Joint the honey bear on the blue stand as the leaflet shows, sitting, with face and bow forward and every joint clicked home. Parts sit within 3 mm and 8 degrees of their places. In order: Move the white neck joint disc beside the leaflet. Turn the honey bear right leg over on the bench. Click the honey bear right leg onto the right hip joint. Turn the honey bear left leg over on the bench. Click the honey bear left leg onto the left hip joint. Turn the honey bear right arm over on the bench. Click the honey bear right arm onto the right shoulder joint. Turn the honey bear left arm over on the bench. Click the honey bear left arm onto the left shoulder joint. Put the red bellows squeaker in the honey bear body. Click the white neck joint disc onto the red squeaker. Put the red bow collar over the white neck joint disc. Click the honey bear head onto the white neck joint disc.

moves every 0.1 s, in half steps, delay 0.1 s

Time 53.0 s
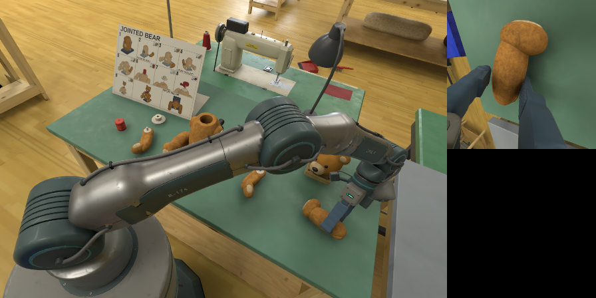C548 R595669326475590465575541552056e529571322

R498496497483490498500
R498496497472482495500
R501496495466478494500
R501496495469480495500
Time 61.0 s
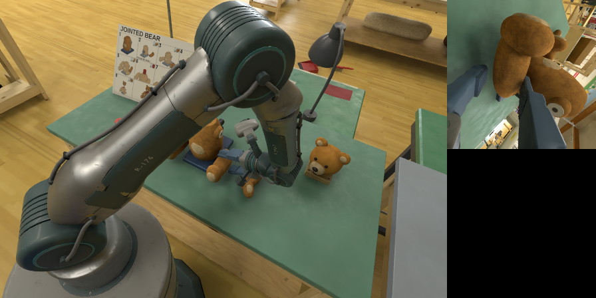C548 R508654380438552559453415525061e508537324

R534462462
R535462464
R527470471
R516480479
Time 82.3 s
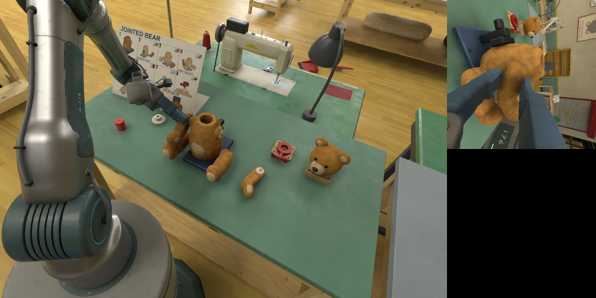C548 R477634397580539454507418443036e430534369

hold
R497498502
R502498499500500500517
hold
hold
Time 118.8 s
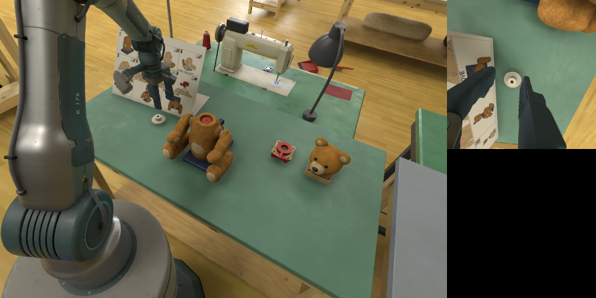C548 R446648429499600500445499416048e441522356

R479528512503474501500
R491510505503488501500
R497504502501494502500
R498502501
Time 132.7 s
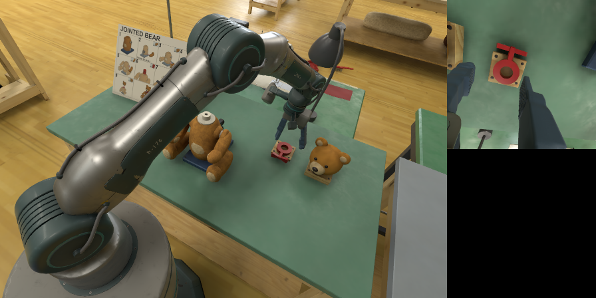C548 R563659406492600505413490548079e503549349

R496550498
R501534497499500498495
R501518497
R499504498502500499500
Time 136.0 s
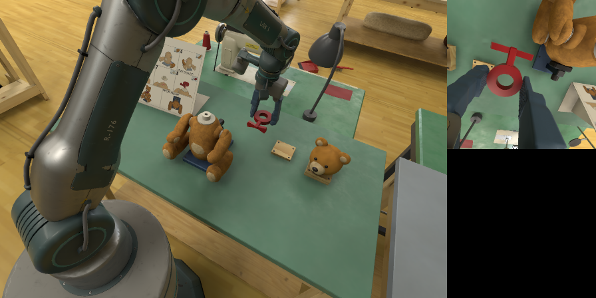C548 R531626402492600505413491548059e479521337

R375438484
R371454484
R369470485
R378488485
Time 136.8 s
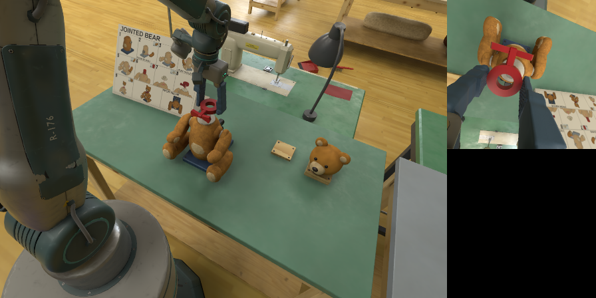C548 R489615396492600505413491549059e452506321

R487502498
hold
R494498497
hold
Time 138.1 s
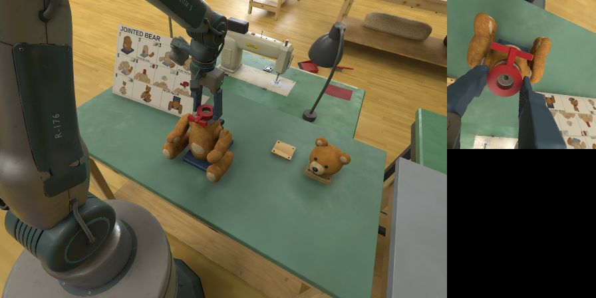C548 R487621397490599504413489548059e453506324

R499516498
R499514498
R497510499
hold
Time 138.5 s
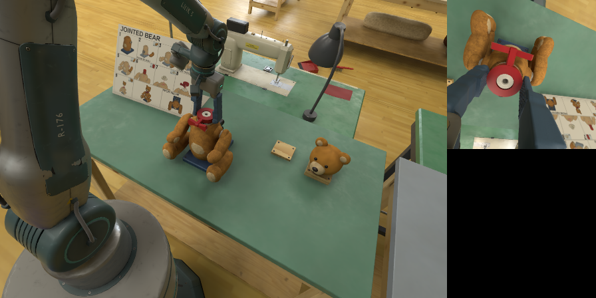C548 R487624397490599504413489548059e454507325

R499500498
hold
hold
R498498497500500500513
hold
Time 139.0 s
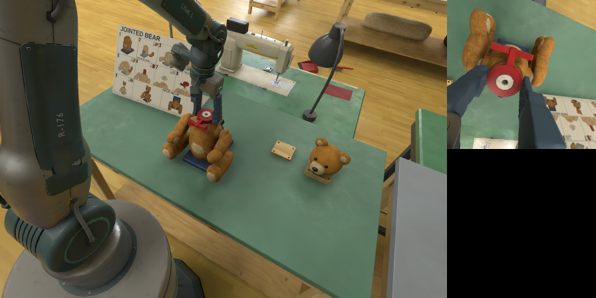C548 R487625397490599504413489548059e454507326

hold
hold
R497496499
R497492499
R497480499
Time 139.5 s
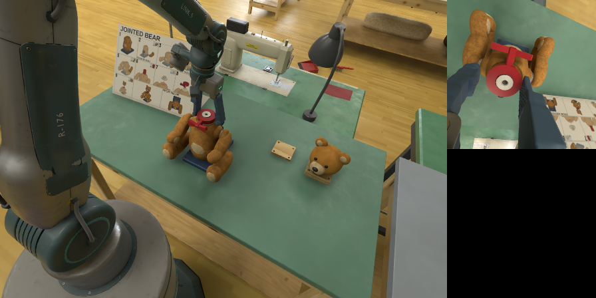C548 R487625397490599504413489548072e454507325

R497466499
R497456499
R499452498
R499458498
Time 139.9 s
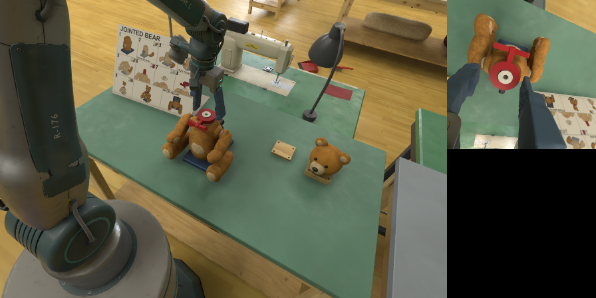C548 R487618397490599504413489548072e453506323

R499468498
R499480498
hold
hold
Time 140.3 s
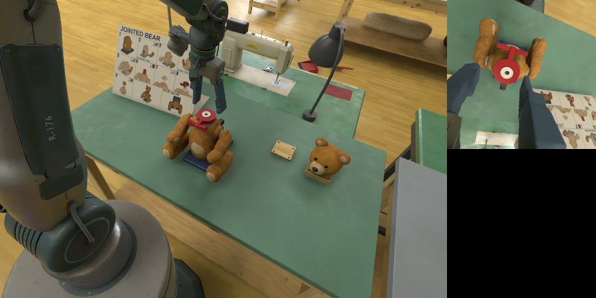C548 R487613397490599504413489548072e451505321

hold
R511500498501506497494
R527504498500514493480
R555510499501528486500
R581516500500540479473
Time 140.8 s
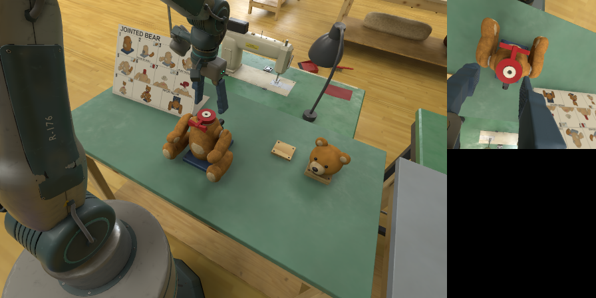C548 R490613397492600505415491552070e452505321

R607520501500554472500
R624524502500562468500
R633524502498566464500
R634526501498568464500
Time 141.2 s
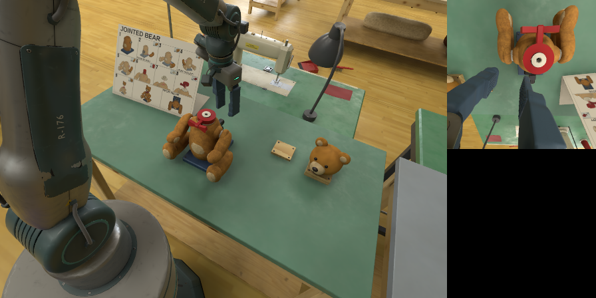C548 R509618398510599504437504577043e457508325

R634526501500568463500
R635524498500568463500
R632522497500568463500
R632524497499568462500
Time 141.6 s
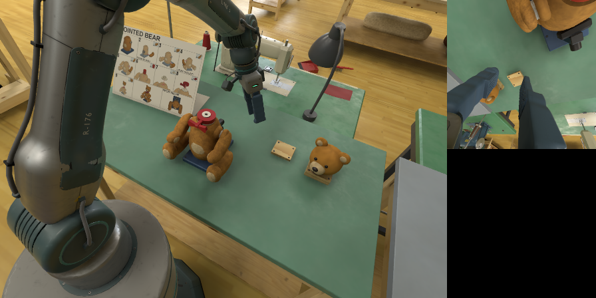C548 R536623398531595492481515597043e467515336

R630524497499568462500
R630524497499568462500
R631522496499568462500
R627522496499566462500
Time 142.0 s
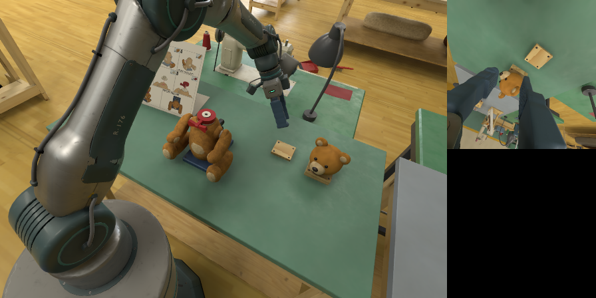C548 R562629398544585472531514594043e481530349

R614520497499558466500
R595516496499548470500
R561508495498534480500
R534504494499520487500
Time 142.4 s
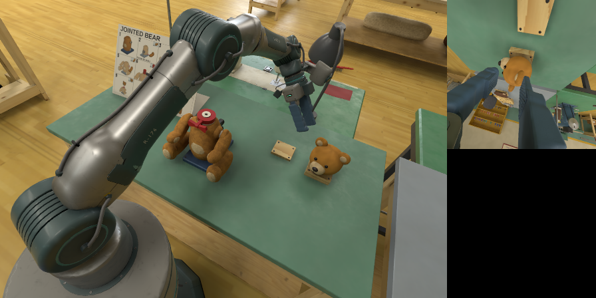C548 R586633398546575453568504573043e496554361

R512498497499508491500
R506498499499504494500
hold
R502498499
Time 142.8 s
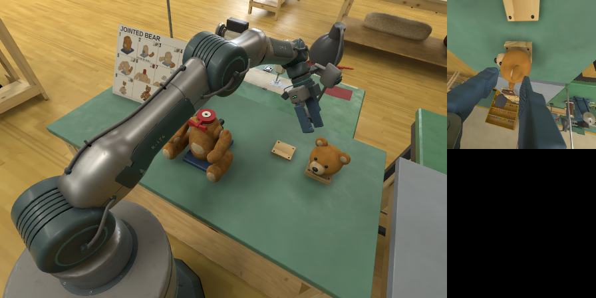C548 R591634398546572448575500566043e499562363

hold
R498498497
hold
hold
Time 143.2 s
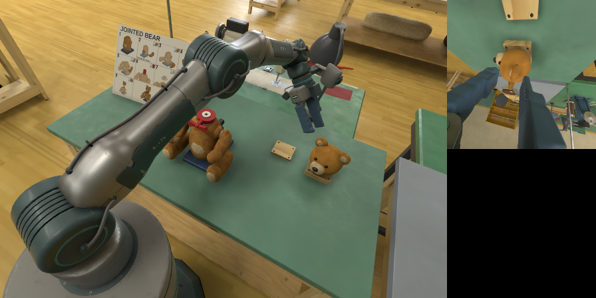C548 R591634398546572447575500566043e500563363

hold
R502504492
R509514483
R518530471
R522538462500500500497
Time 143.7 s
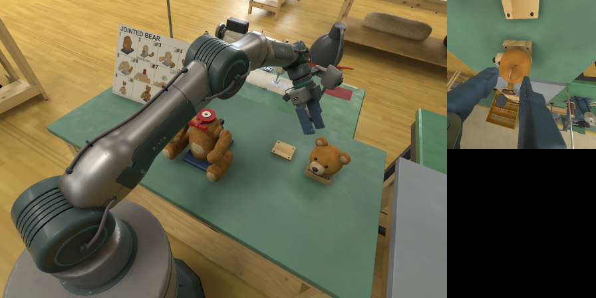C548 R592636397546572447575500566043e500564363

R520538463
R514528469502500499494
R507516480
R502506487
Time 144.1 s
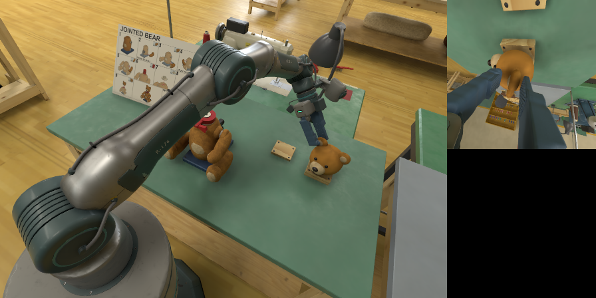C548 R597644390546572447575500566037e503565361

hold
R496498498
hold
R496496498500500500463
hold
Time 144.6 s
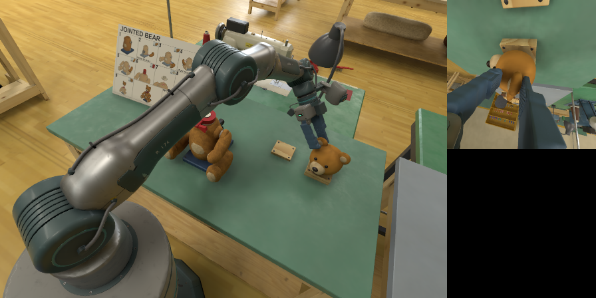C548 R597645389546572448575500566037e504564360

hold
hold
hold
hold
hold
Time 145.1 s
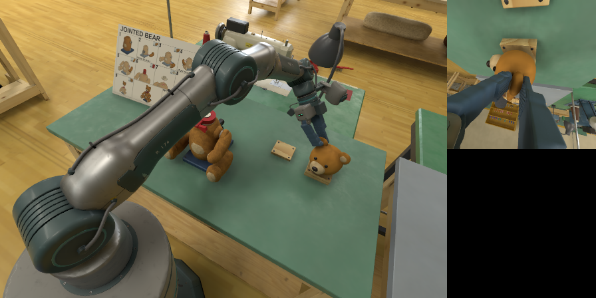C548 R597645389546572448575500566020e504564360

hold
R498492497
R496482498
R495464499
R486446499500498500500
R466434501500496500500
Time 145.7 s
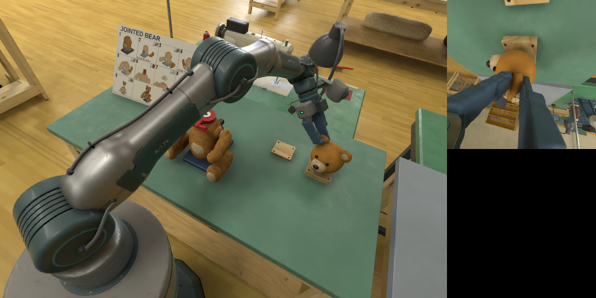C548 R597641389546572448575500566020e503563359

R440428504500494500500
R410430508500494500500
R387436512500492500500
R374442513500490500500
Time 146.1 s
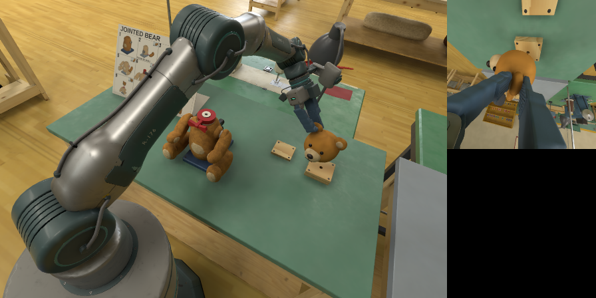C548 R584628390549572450572499569020e495548357

R369446513501490502500
R368446512501490502500
R369446513499490503500
R367446514498490501500
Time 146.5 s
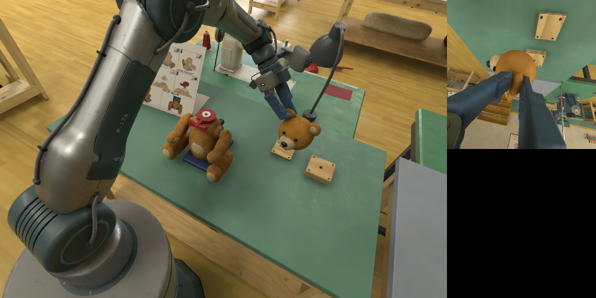C548 R559617393553572455566499575020e478530352

R367446514500490500500
R366446513500490500500
R368446512501490502500
R369446513499490503500
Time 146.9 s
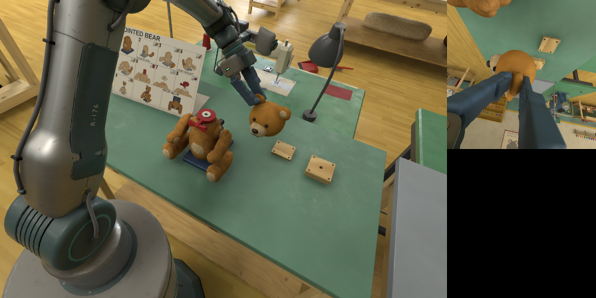C548 R533607396557572459560498580020e462518346

R369446513499488503500
R368446516500488500500
R370446515500490500500
R380450512500492500500
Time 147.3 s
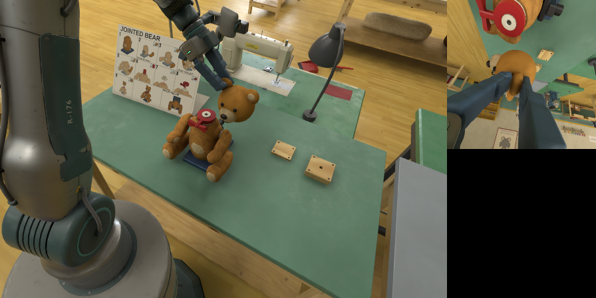C548 R507597399560572465552498585020e448511338

R398458511499492503500
R430472506499494503500
R459482505
R480490502500500500500
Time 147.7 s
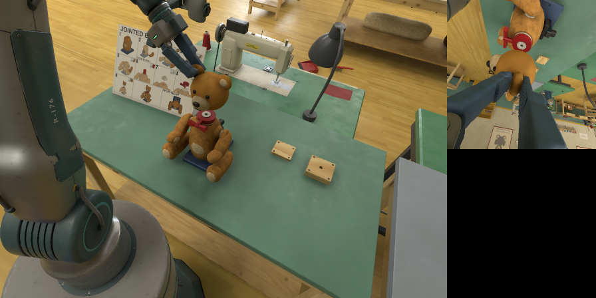C548 R489590400562572468548498588020e440508333

R491494501500500500500
R495496499
hold
hold
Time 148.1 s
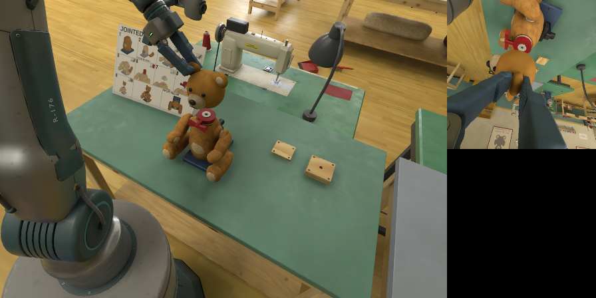C548 R487589401561572468548498588020e439508333

R499498498
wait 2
R501508497500498500500
R502520496
R502526496499498498500
R502526496
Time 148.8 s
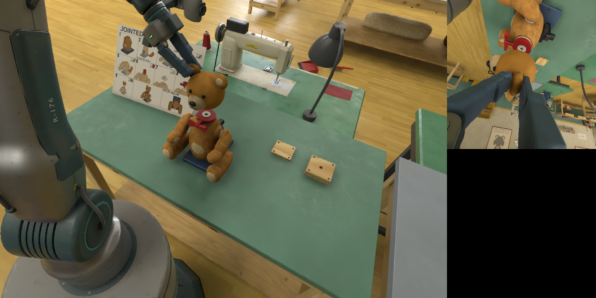C548 R487591401562572468547498588020e439508333

R501522497
R501518497
R499514498
R499516498
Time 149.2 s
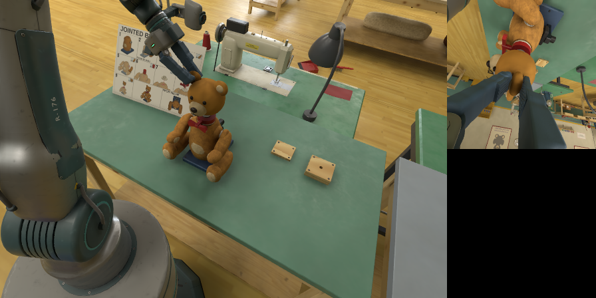C548 R487596401562571468547498588020e440509335

R501518497
R504522495
R508524493
R509526492
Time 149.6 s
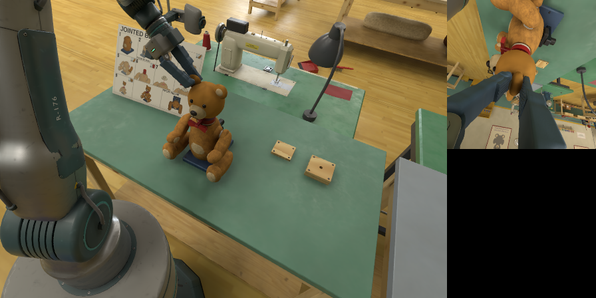C548 R487598401563571468547499588020e440510337

R509524492
R509518492
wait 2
R505512493
R501506495
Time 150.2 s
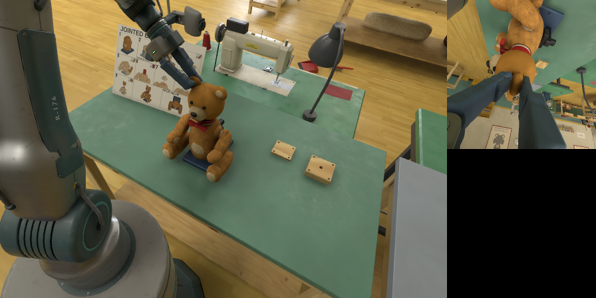C548 R487600401563571468546499589019e440510337

R498500497
R494494497
hold
R495492499
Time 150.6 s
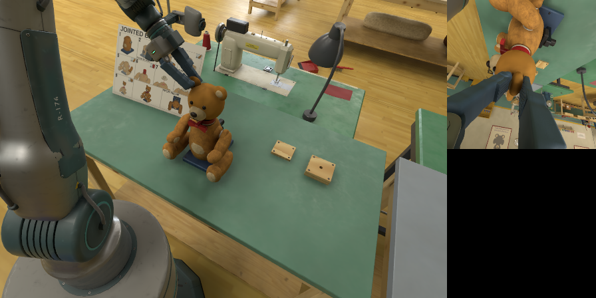C548 R487600401563571468546498589020e440510337

hold
hold
R495496499
R496498498501500502516
hold
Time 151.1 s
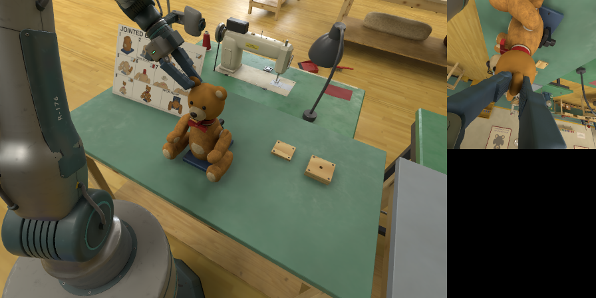C548 R487600401563571469546498589020e439510337

hold
hold
hold
R496496500
R493490504
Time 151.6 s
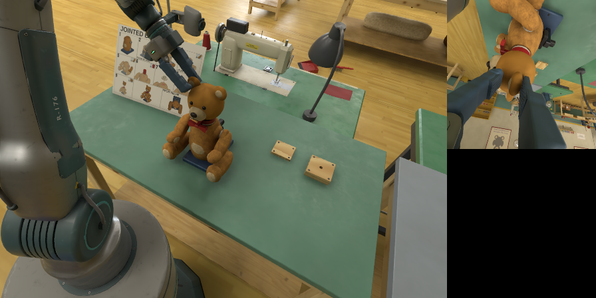C548 R487600401562572469546498589036e439510336

R483478510
R474464515500500500507
R462444522
R457430525500502500518
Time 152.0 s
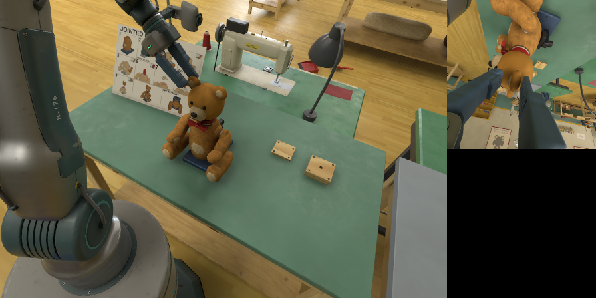C548 R484596403562572469546498589036e438510337

R457428522
R467434515499500498507
R479448508
R489464504500500500500
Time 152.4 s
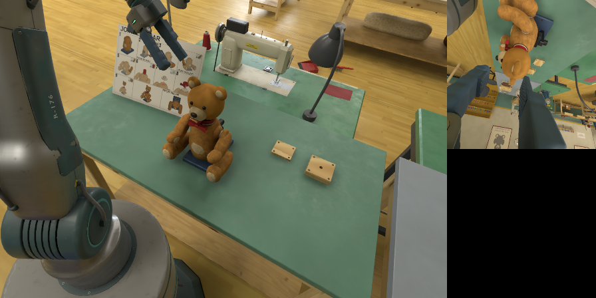C548 R476583408562572469547498588060e436510337

R496482500
hold
hold
R501498497
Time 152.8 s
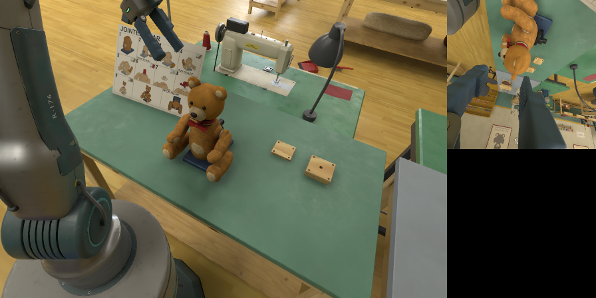C548 R474578409562572469547498588060e435510336

hold
R502498499
R503498498
hold
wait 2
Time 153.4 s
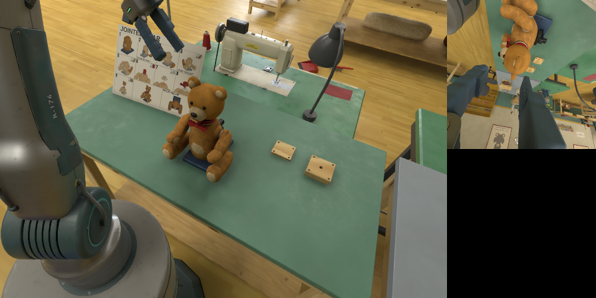C548 R474578409562572469547498588060e435510336

hold
hold
hold
hold
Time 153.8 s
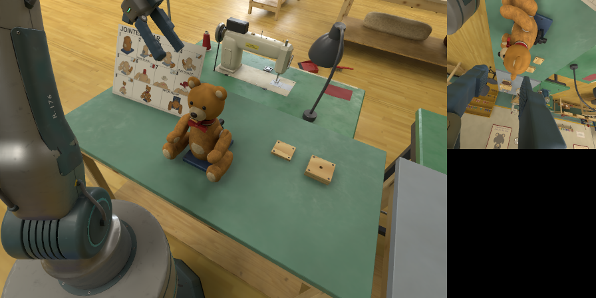C548 R474578409562572469547498588060e435510336

hold
hold
hold
hold
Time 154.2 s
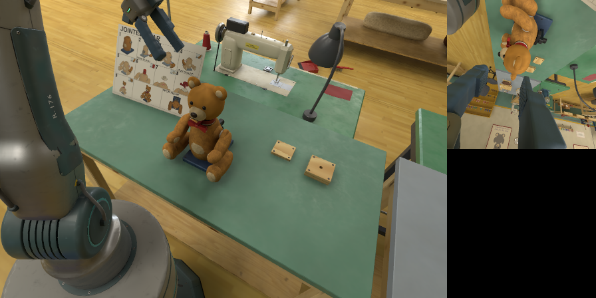C548 R474578409562572469547498588060e435510336

done
